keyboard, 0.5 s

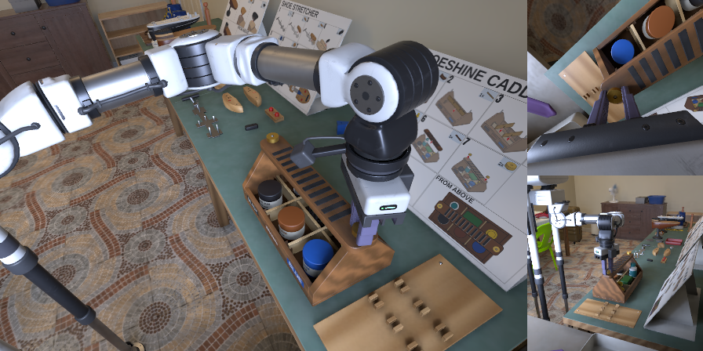R 110 357 276, 0 100 0, -4 0 100, 24. Base. Camera 514, -6 66 75, 100 9 0

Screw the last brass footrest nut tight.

> e36 j1 x24
